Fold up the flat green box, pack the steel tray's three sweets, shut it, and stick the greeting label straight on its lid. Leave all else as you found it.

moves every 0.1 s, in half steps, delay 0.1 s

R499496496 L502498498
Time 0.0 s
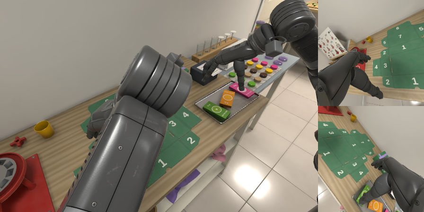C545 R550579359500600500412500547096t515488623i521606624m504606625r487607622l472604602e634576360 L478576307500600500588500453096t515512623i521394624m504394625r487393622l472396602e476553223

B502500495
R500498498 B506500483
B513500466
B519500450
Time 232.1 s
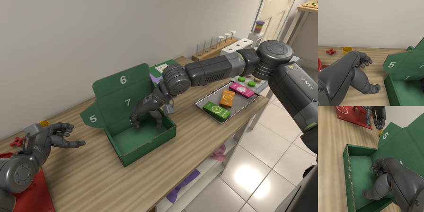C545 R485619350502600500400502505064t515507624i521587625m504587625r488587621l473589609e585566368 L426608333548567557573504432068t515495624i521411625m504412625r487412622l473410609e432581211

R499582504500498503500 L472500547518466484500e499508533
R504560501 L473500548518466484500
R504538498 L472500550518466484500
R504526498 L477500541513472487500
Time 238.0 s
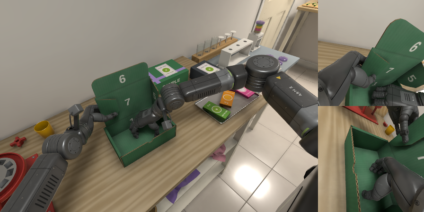C545 R482638352499600500400499501064t515506624i521584625m504585625r488587621l473589609e583577368 L454608357569547556563500422009t514464623i521441625m505440624r488437621l472410609e433586232

L479500459t500502500i500499500m500497500r500496500
L467500458t501509501i500491500m500492500r500493500l500493497
R507524501 L457500457t501518500i499483499m500487499r500489499l500492496
R508486499e501482498 L444494446t501524500i499476498m500481499r500482499l500492496
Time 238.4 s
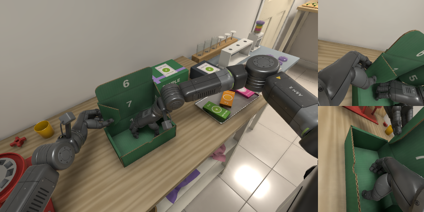C545 R482638352499600500400499501064t515506624i521585625m504585625r488587621l473589609e583577368 L451607350568547556563501422019t514469623i521436626m505433625r488431622l472407608e432586225

R511442496499502494500e507460498 L438486436499500502500t501521500i499474497m499479498r500482500
R521404484501508498500e520442498 L463484438491502511500t500511500i500487499m500489500r500490500l499494497
R540394468502516501500e533438498 L498490446483504520500i501499501l499494497
R558402457500522503500 L517492454480504528500i501505502m500502501l499494497
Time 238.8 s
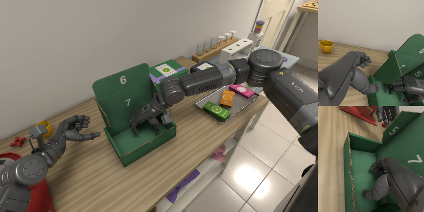C545 R484628351501600500400501504064t515508624i521586625m504586625r488587621l473589609e584571368 L439606337567550555563500422072t515495624i520407623m504409624r488411622l473401605e432587214

R569414461499524504500 L516496459480504528500
R582434485501524508500 L515498460480504528500
R595450514503522513500 L515500460478504526500
R604466534504520514500e624502494 L515498460479504529500l500501501
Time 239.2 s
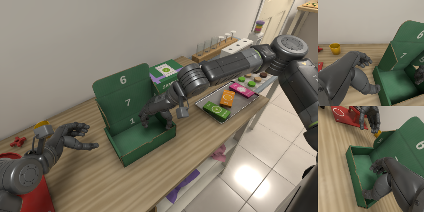C545 R497611344497600501402497520064t515508624i521586625m504586625r488587621l473589609e597561368 L441606328558569545561501421069t515495624i521411625m504411625r488411621l472396602e432581208

R608470542504520517500e635512484 L515498460479506529500l500502501
R608474545506518518500 L515496460480506528500l500503502
R607476547507518516500 L514500457478504526500l500503502
R605476545506518515500 L514500457477504528500l500503502
